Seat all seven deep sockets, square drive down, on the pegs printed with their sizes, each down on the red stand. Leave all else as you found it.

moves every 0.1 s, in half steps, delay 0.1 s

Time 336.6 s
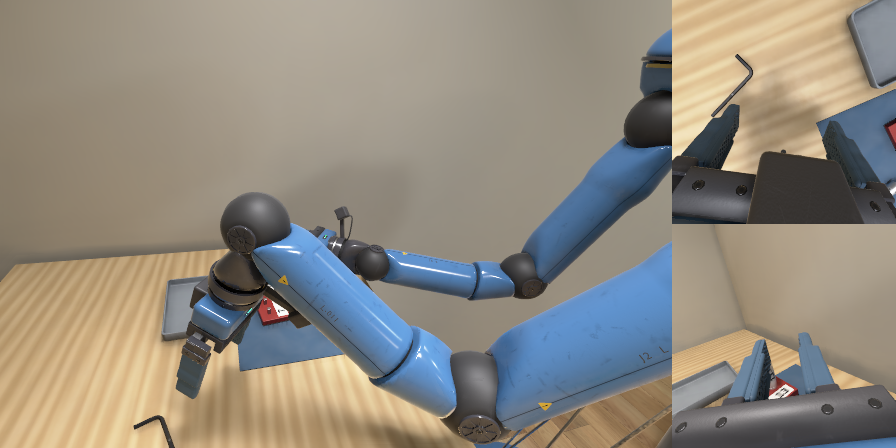C525 R472596437406491534533504594033e607600414 L463602345471596507531503595094e546588325

R536506518487534489500
R536508518487532484500
R534510517484530481500
R531512519483526478500
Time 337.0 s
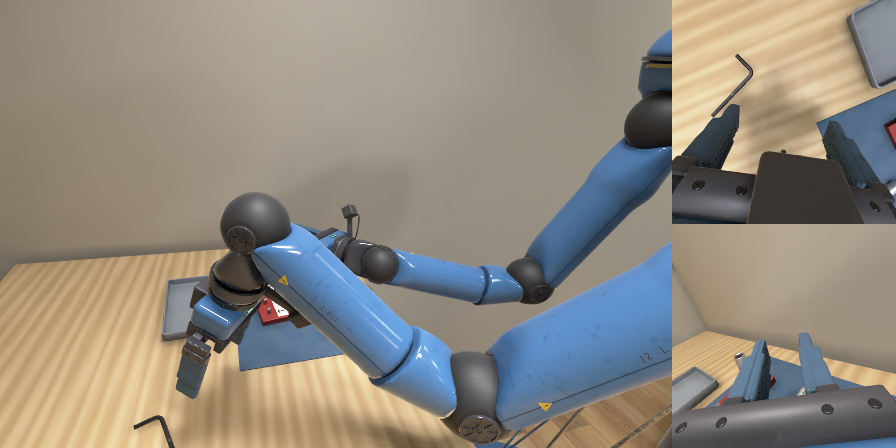C525 R480597441417504556556508582033e608601410 L463602345471596507531503595094e546588325

R528512515482522476500
R528514515480518473500
R527516515481516471500
R527516515480512469500
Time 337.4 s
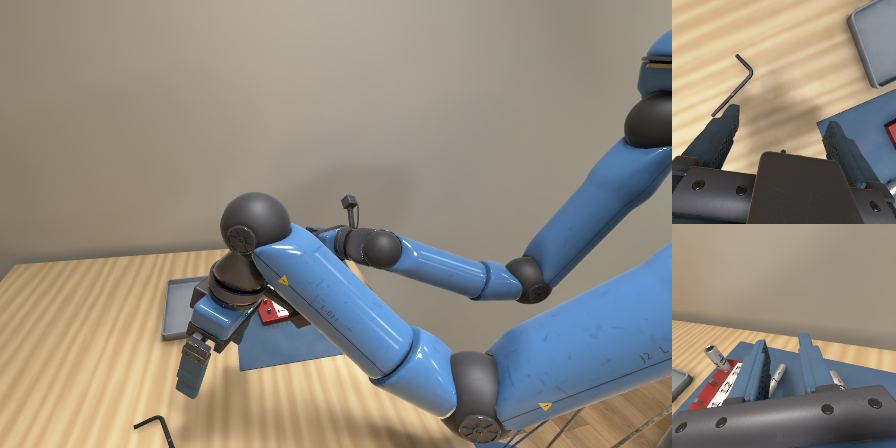C525 R487601444430527566570507571033e607600409 L463602345471596507531503595094e546588325

R523514513480508469500
R521514512480506469500
R519514512478504468500
R520512510478500468500
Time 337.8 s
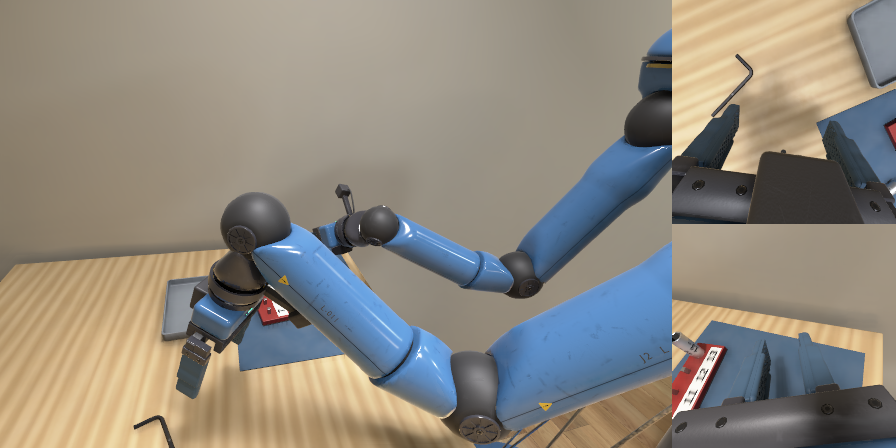C525 R491604447443552563574500567033e602598410 L463602345471596507531503595094e546588325

R518512509480498469500
R514512508480496469500
R512510507479494470500
R512510507479492470500
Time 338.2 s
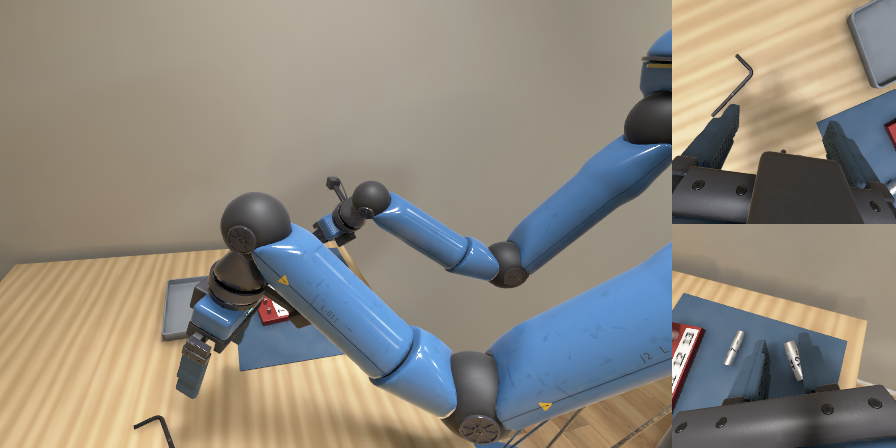C525 R495607449457574552572493569033e595594414 L463602345471596507531503595094e546588325

R510510506480490469500
R509506505480490469500
R507506503480490469500
R507506503479490470500
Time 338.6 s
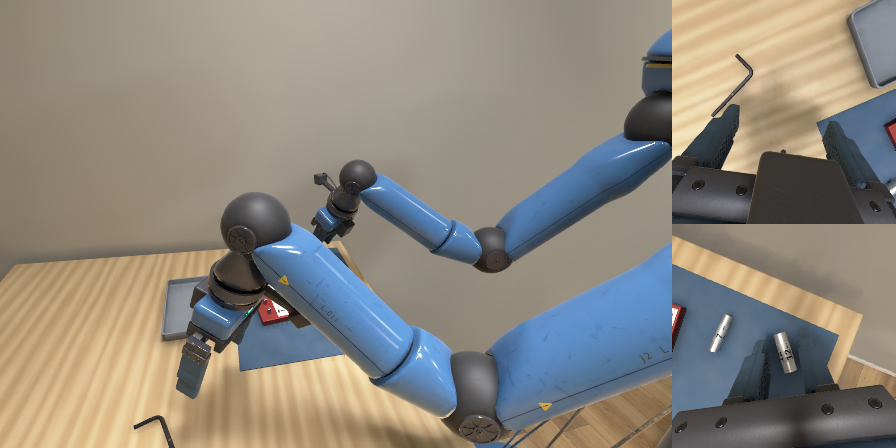C525 R497609450473589537564488576033e587588418 L463602345471596507531503595094e546588325

R506504502479488470500
R506502502480488469500
R504502501480490469500
R502502501483494467500
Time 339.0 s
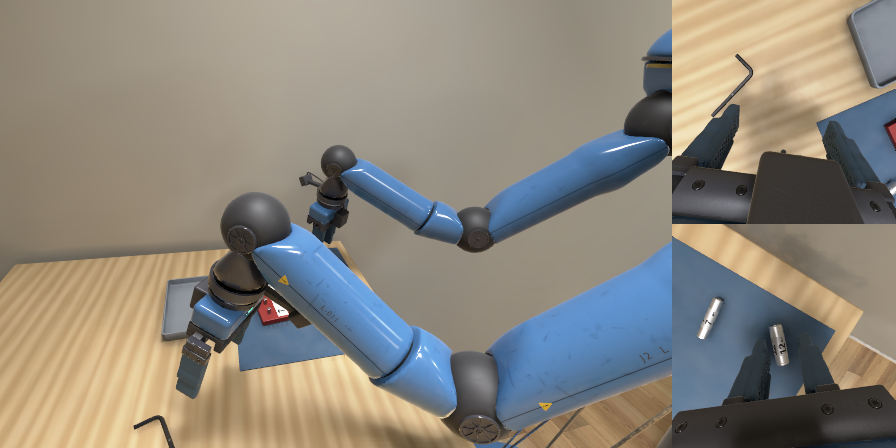C525 R498610451492597521554486583033e579580423 L463602345471596507531503595094e546588325

R502502501487496472500
R502502501490496475500
R502500501493498484500
R500498500498500495500
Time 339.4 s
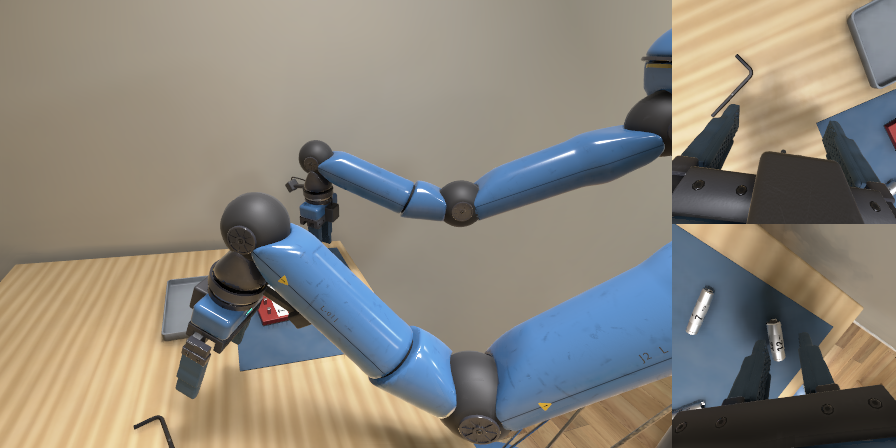C525 R498611451512599512548484586033e569567427 L463602345471596507531503595094e546588325

hold
hold
R499504497499496497500
R498510495498492495500
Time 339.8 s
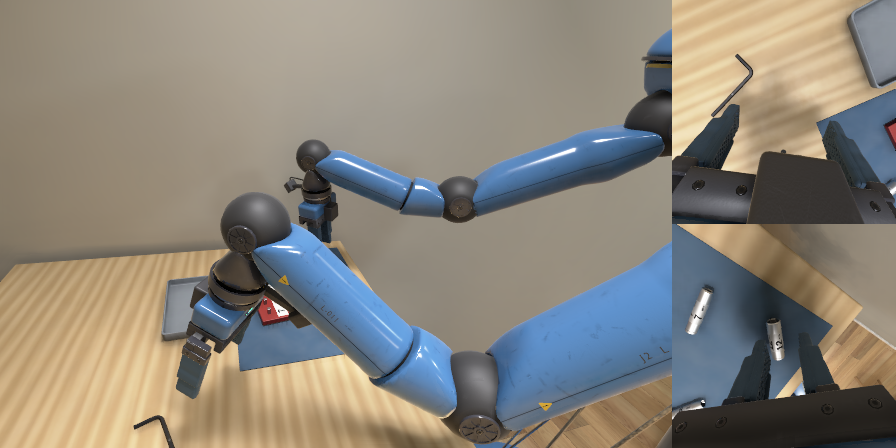C525 R499611451513598511548483586033e568565427 L463602345471596507531503595094e546588325

R495516496495490490500
R495520496494488489500
R497520497497490492500
R499518497
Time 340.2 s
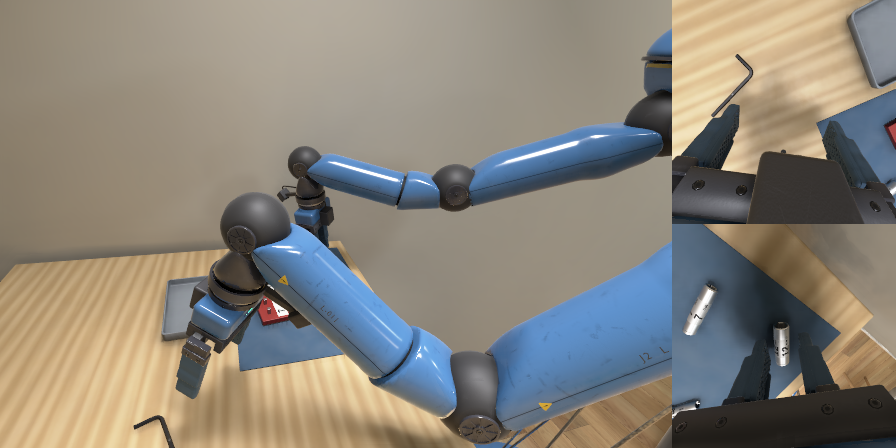C525 R498615450520598509540483590033e565559428 L463602345471596507531503595094e546588325

R501510498
hold
R500500500498500499500
R500500500498500499467
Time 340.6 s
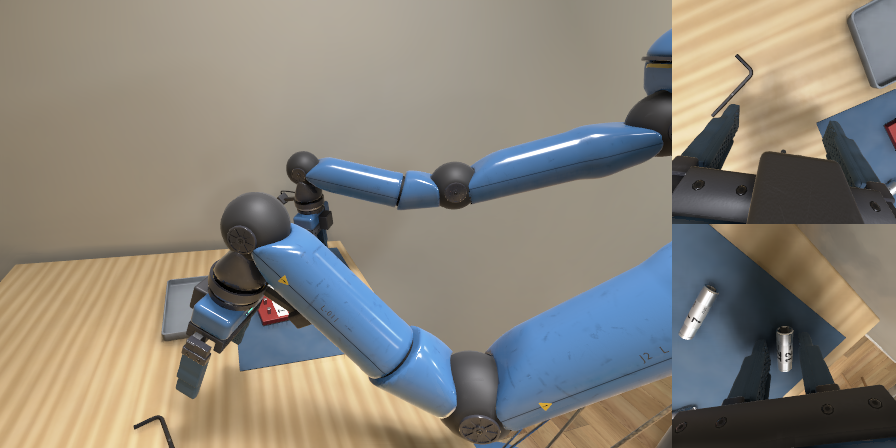C525 R498617449520597509539483591033e564558428 L463602345471596507531503595094e546588325

hold
hold
hold
hold
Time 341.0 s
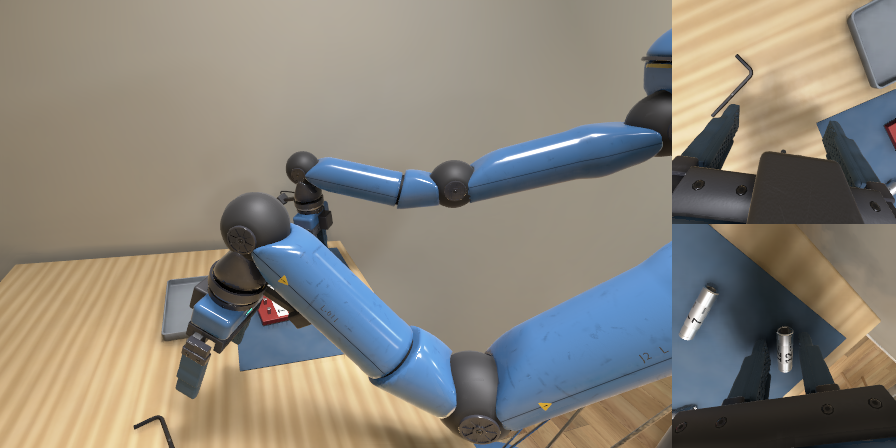C525 R497617449521597509539484591026e564557428 L463602345471596507531503595094e546588325

hold
hold
hold
R497500501504500512500
R497498501505500526500
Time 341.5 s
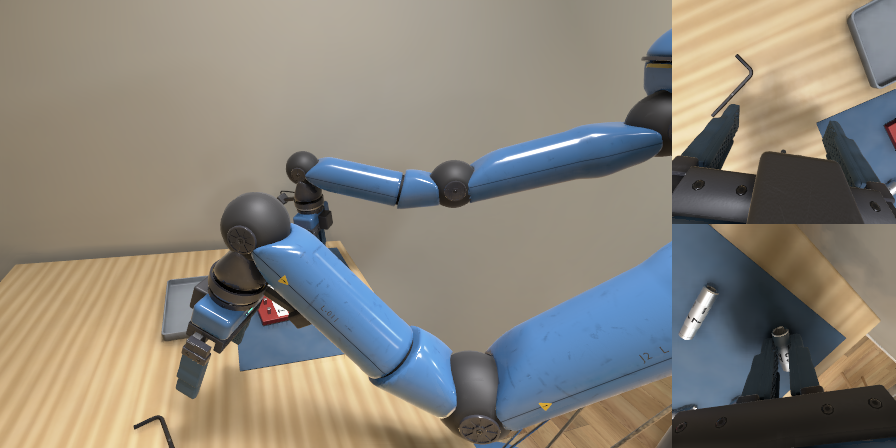C525 R497617449519598509539484591016e564557428 L463602345471596507531503595094e546588325

R503498499506500530500
R503498499506500534500
R501496498508500535500
R497492497510500536500
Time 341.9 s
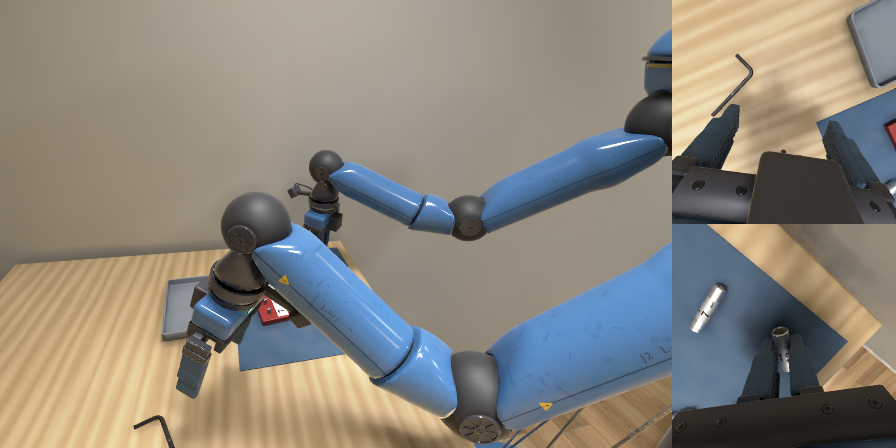C525 R497616449495599514542489590016e574575426 L463602345471596507531503595094e546588325

R493488495510498536500
R493484495512498537500
R492482493512498537500
R488482487512496537500
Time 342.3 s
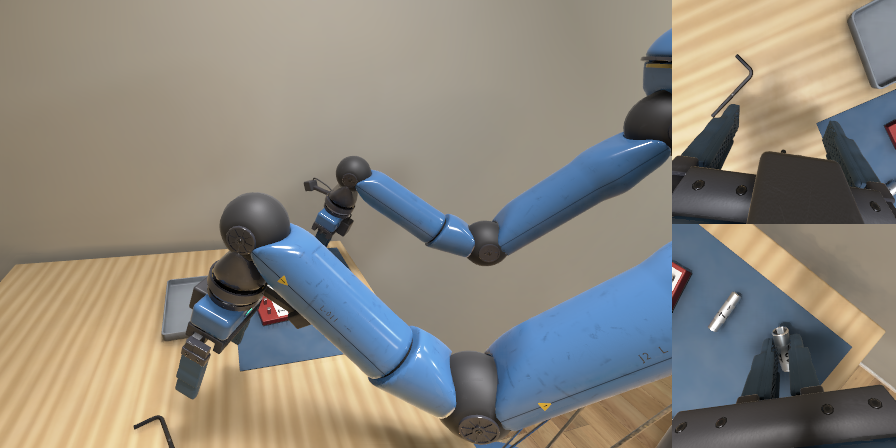C525 R496613449469592522543494590016e586587422 L463602345471596507531503595094e546588325

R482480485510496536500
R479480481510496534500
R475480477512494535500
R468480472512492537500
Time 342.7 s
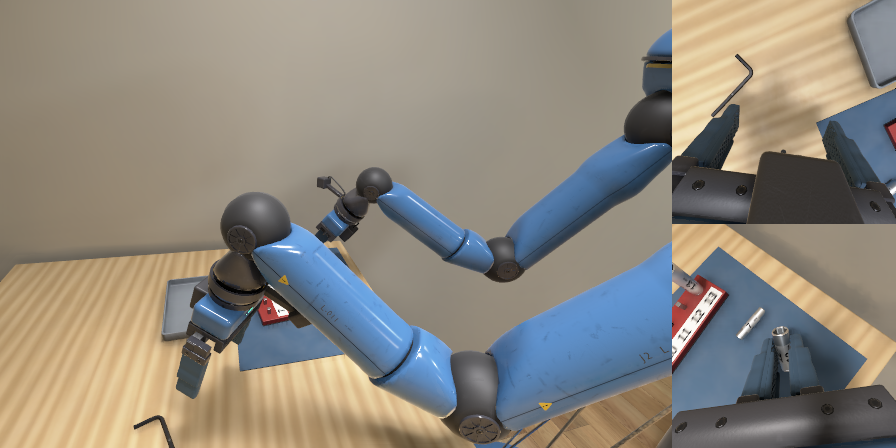C525 R492609445445579527541498591016e596594419 L463602345471596507531503595094e546588325

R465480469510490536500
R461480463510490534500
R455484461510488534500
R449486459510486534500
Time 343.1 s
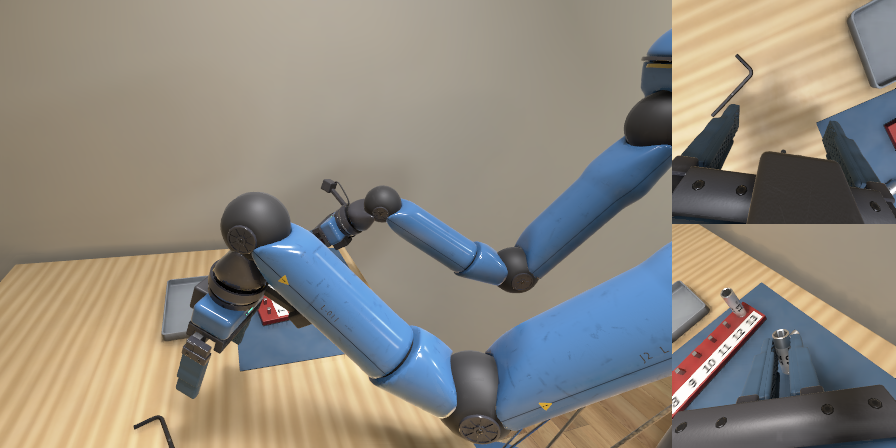C525 R483604437424559528535500594016e602598415 L463602345471596507531503595094e546588325

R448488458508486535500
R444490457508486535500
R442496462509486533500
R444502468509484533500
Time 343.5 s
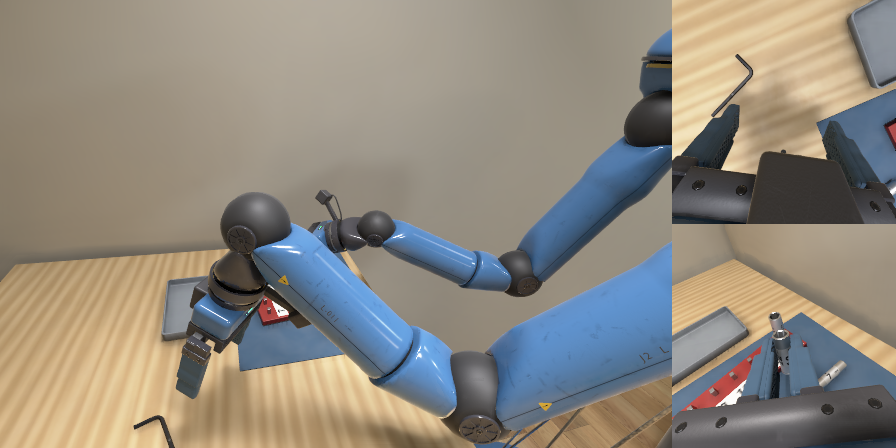C525 R471602428409535523525501597016e603599413 L463602345471596507531503595094e546588325

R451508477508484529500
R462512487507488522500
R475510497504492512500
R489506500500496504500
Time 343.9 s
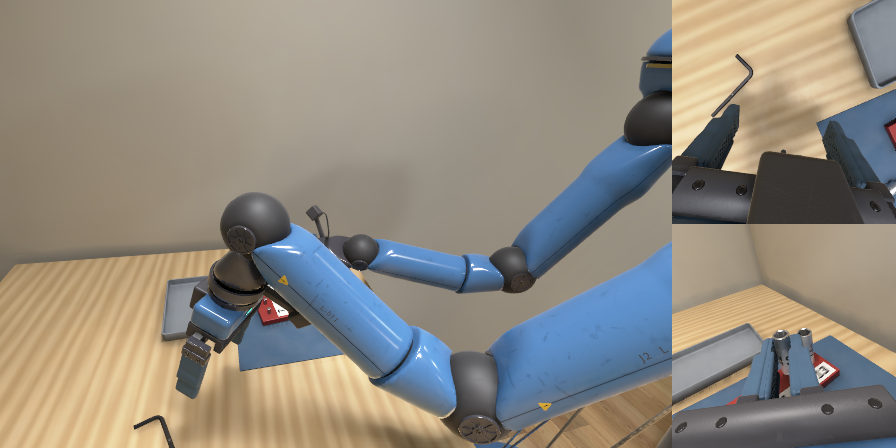C525 R461604424402516515515500599016e599597413 L463602345471596507531503595094e546588325

hold
hold
hold
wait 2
R497498501500500504500
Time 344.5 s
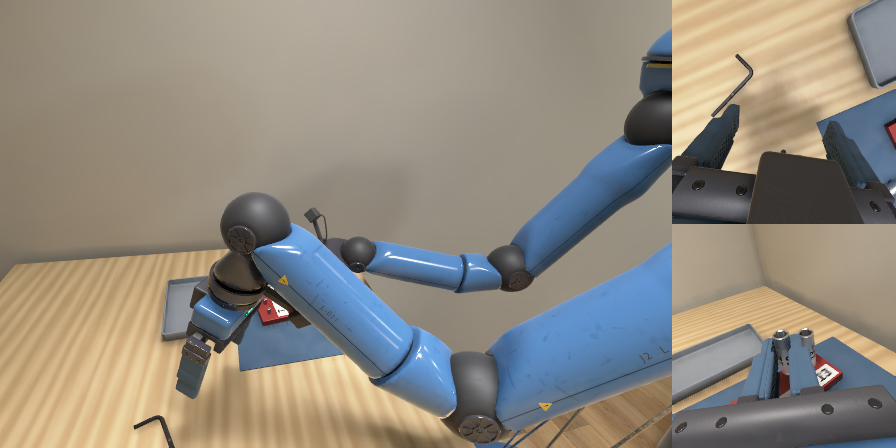C525 R460605424402515514514500599016e598596413 L463602345471596507531503595094e546588325

R496498500
hold
R500502500
R502506501
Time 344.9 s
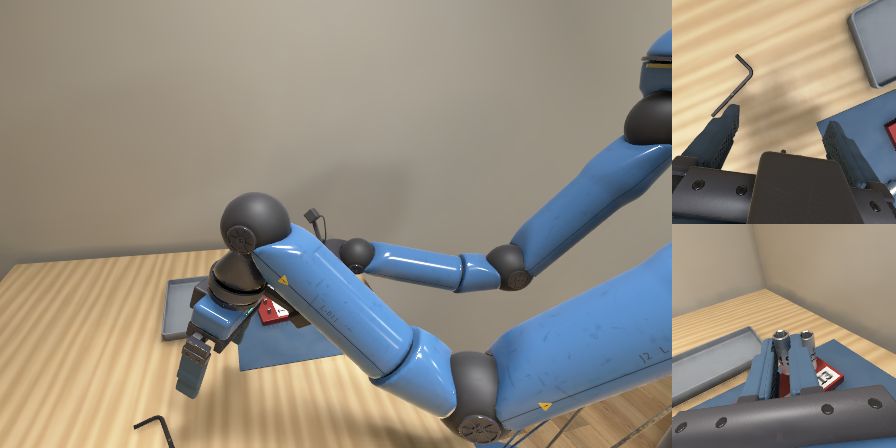C525 R460604424402513514514500599016e597596413 L463602345471596507531503595094e546588325

R502506501
R500506500
R500506500
R500508500
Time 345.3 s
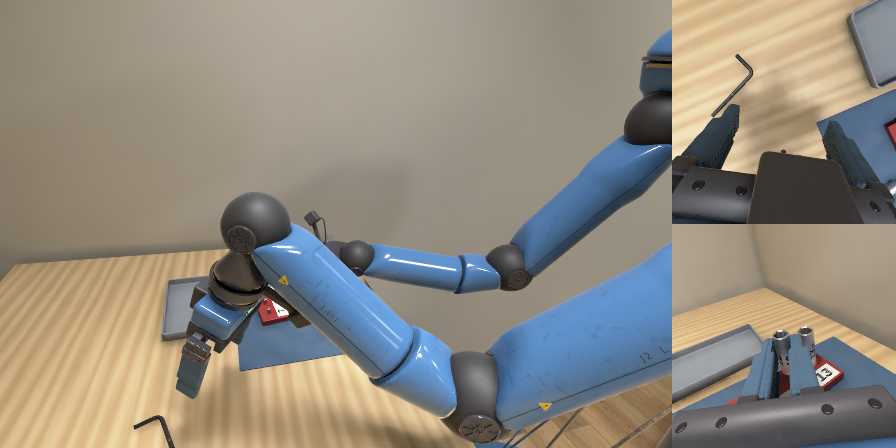C525 R460606424402513514514500599016e597596413 L463602345471596507531503595094e546588325

hold
R501502498
hold
hold
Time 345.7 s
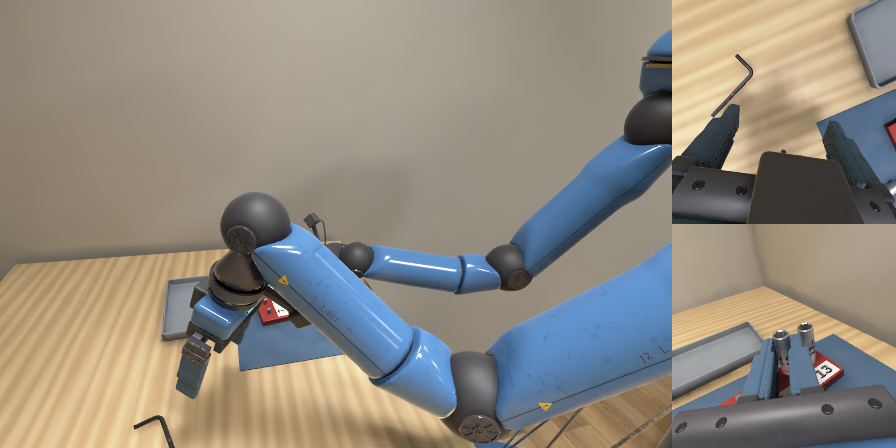C525 R460607424402513514514500599016e597596413 L463602345471596507531503595094e546588325

R500498500500498500500
hold
hold
hold
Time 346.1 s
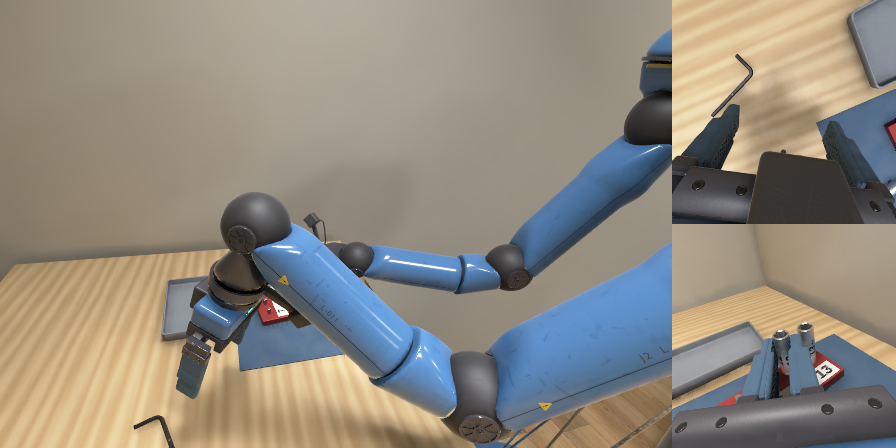C525 R460607424402514513513500599016e597596413 L463602345471596507531503595094e546588325

R500500500
R500504500
R500506500
R500506500
R500506500500500500510
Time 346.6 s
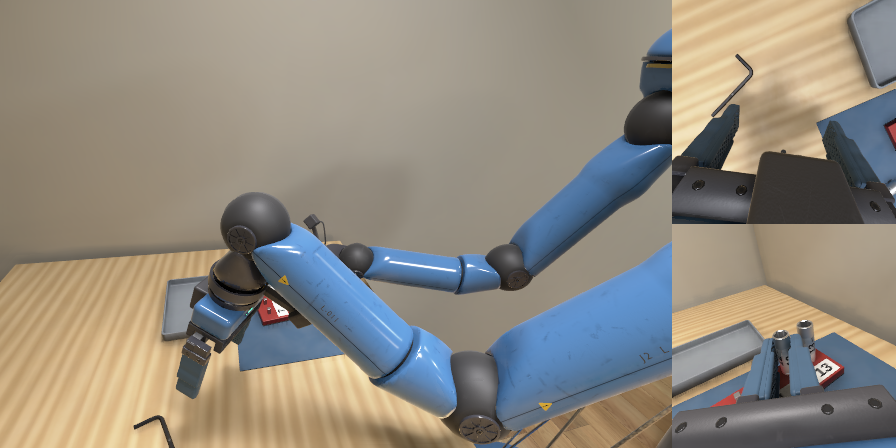C525 R460608424402514513513500599016e597596413 L463602345471596507531503595094e546588325

R500502500500500500504
hold
hold
hold
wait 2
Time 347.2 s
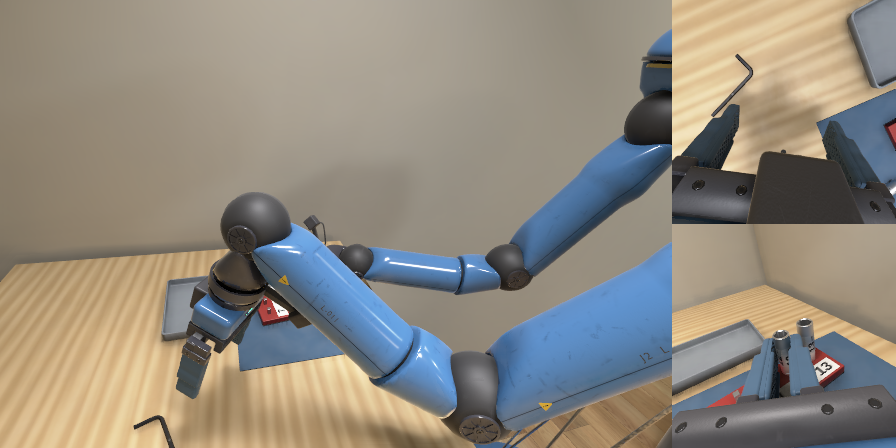C525 R460608424402513513513500599017e597596413 L463602345471596507531503595094e546588325

hold
hold
hold
R527496496
R552492492500500500505
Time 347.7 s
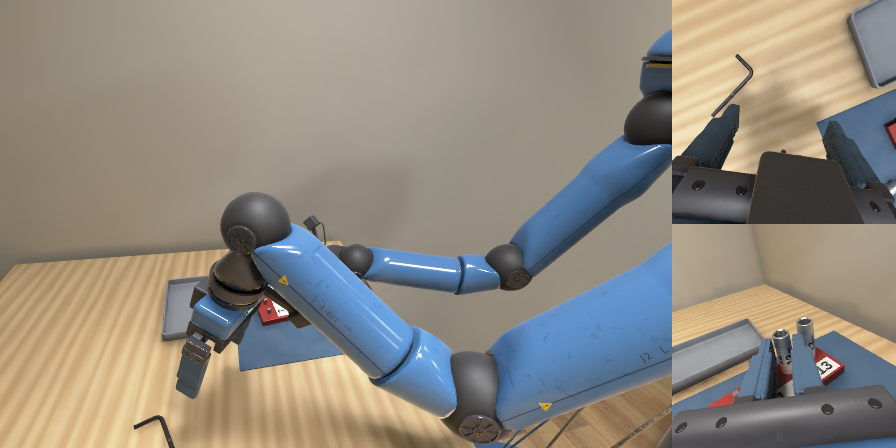C525 R460608424402514513513500599020e597595413 L463602345471596507531503595094e546588325

R559484493
R550476494
R529484496
hold
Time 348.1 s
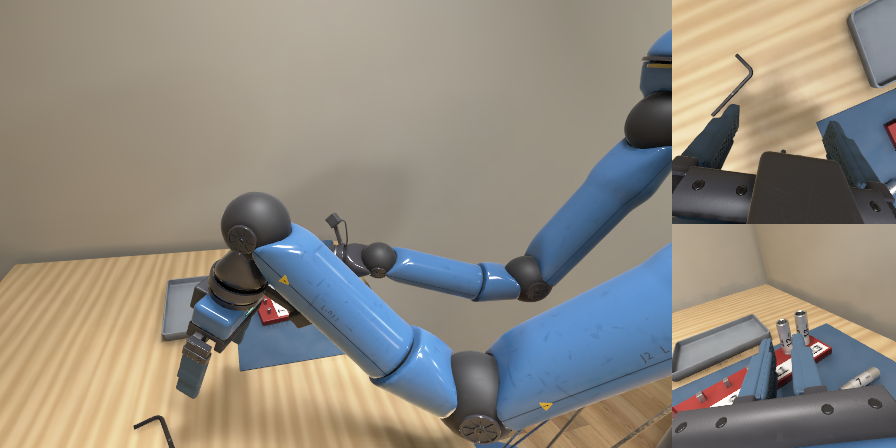C525 R472605423402514513513500599024e609601412 L463602345471596507531503595094e546588325

hold
hold
hold
hold
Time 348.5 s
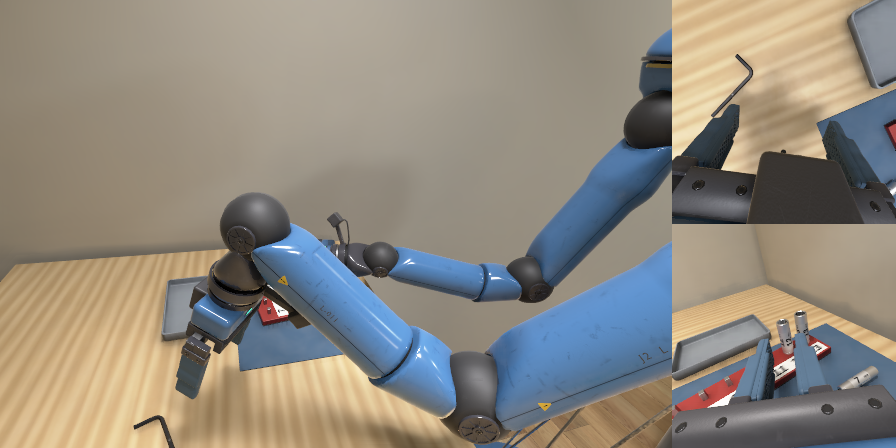C525 R472605423402514513513500599025e610602412 L463602345471596507531503595094e546588325

R501496498 L500494500
R501484498e500482500 L500482500e500482500
R500466500e500464500 L500466500e503466499
R502452501e500456500 L502454501e500456500
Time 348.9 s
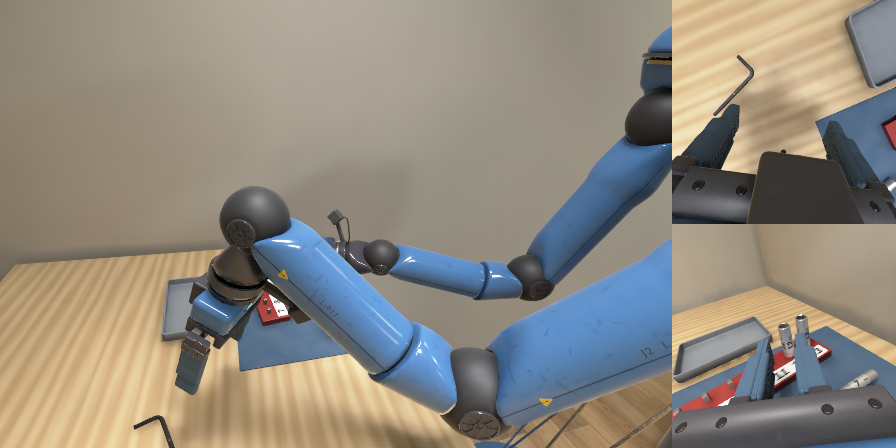C525 R472602423402514513513500599025e610600412 L463599345471596507531503595094e546587325

R502448501e500458500 L503448499e496456500
R502452501e500460500 L500450500e497456501
R500458500e500460500 L500458500e500458500
R500460500e500460500 L500462500e500460500
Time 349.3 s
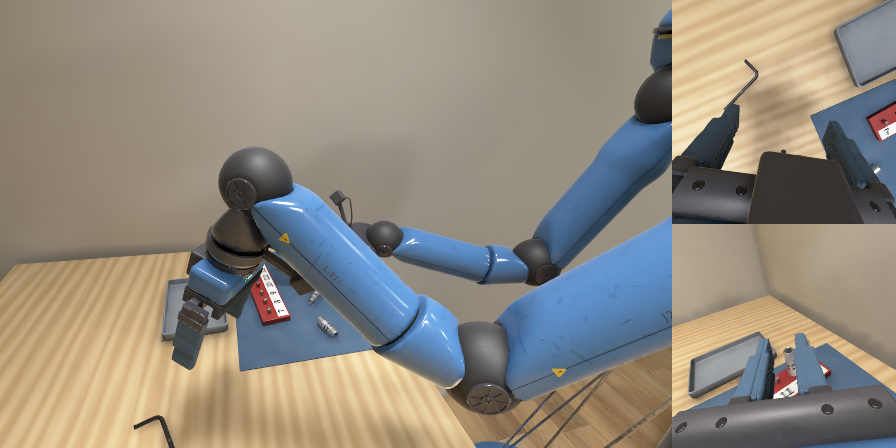C525 R472592423402514513513500599025e610591412 L463589345471595507531503595094e545577325

R500466500e500460500 L500468500e503462499
R500482500e500470500 L500482500e505474498
hold
hold
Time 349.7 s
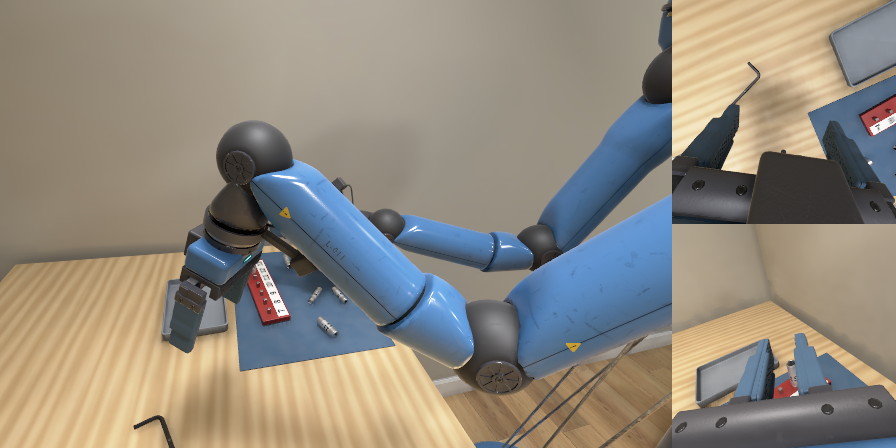C525 R472586423402514513513500599025e610583412 L463583345471596507531503595094e546569325

hold
hold
R503498497497504492500
R507500492493508484500
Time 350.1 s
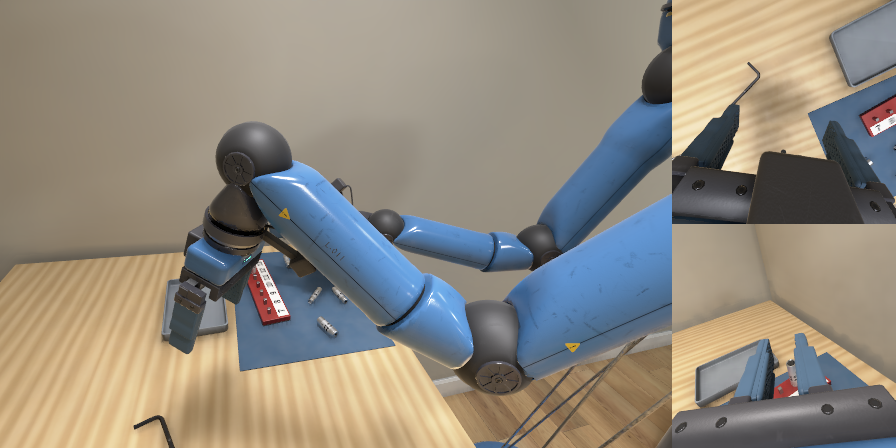C525 R472587423402515513514500599025e610583412 L463584345471596507531503595094e546569325

R511502487488512476500
R512506485486514471500
R514510480484516470500
R519512478484516468500
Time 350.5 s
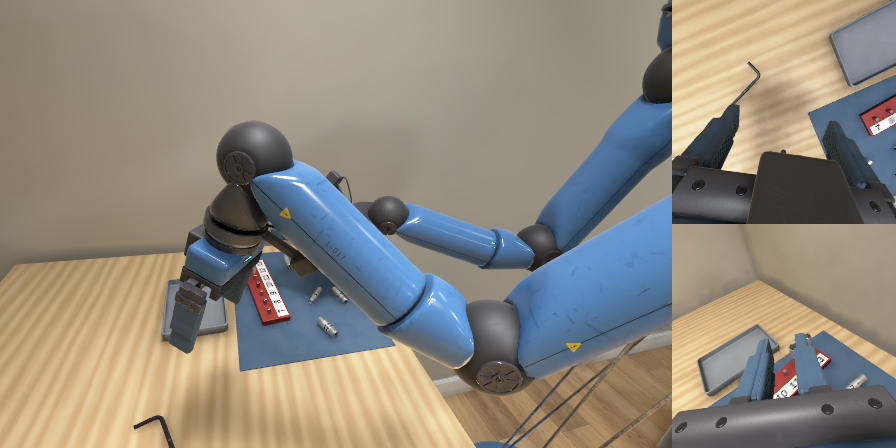C525 R475588420408534520523506597025e608582411 L463583345471596507531503595094e546569325

R523516473484514468500
R525516469484514468500
R526518467484516468500
R526520465484516468500
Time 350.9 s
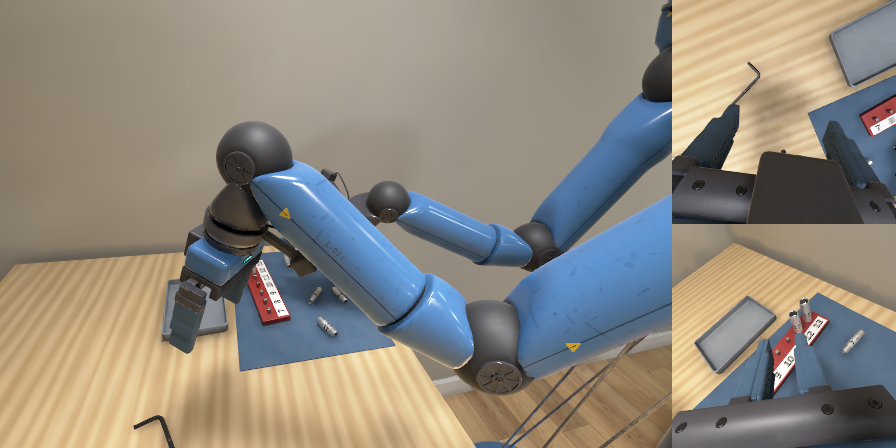C525 R480591414421557524536511593025e603580408 L463583345471596507531503595094e546569325

R530524462483514467500
R532522461483514467500
R532524463485516466500
R532524461484516468500
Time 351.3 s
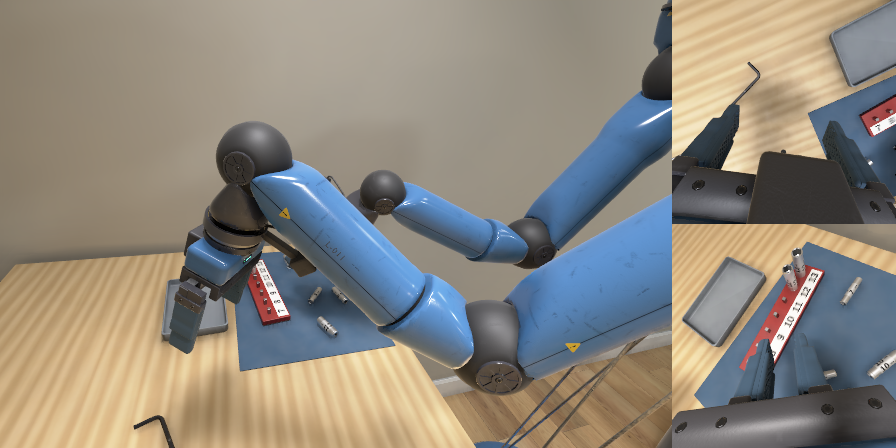C525 R486596405440577524549512586025e597576404 L463583345471596507531503595094e546569325

R532524461484514468500
R532524463484514468500
R530522462483514467500
R529522464483516467500
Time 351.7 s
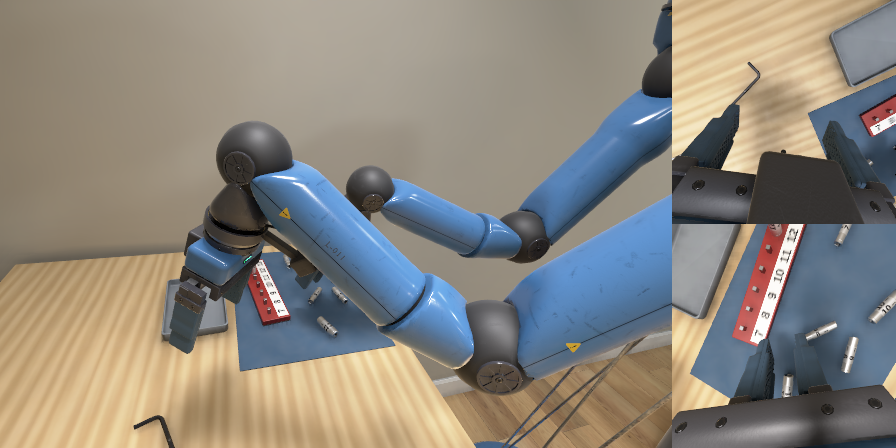C525 R493602397463591519561508579025e591572401 L463583345471596507531503595094e546569325

R528522466484516468500
R526520467484514468500
R524518471483514467500
R522516476483516467500
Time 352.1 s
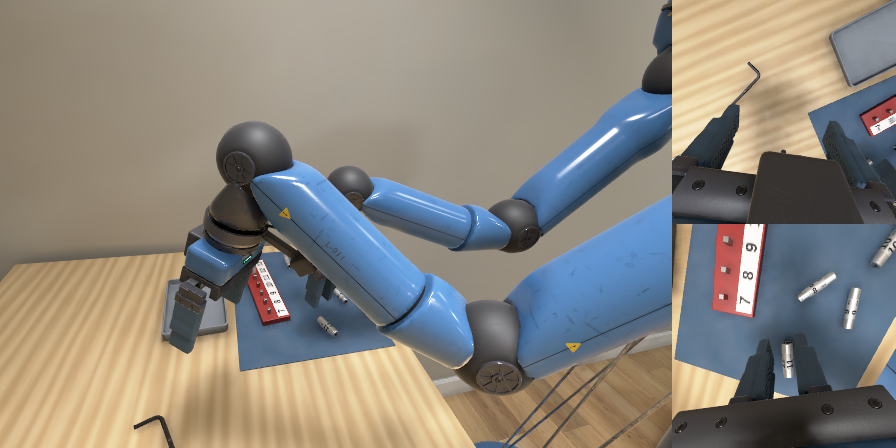C525 R499607389488599510571501570025e584566399 L463583345471596507531503595094e546569325

R519514479484516468500
R514512482484514470500
R510510487486512475500
R507508492490508481500
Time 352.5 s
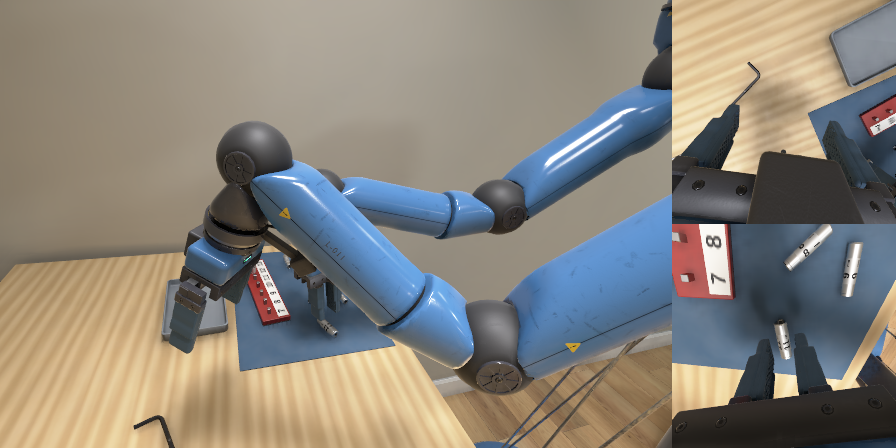C525 R503610385512599498578492562025e575557399 L463583345471596507531503595094e546569325

R505504498495504490500
R503500499
hold
hold
R498510499493500495500
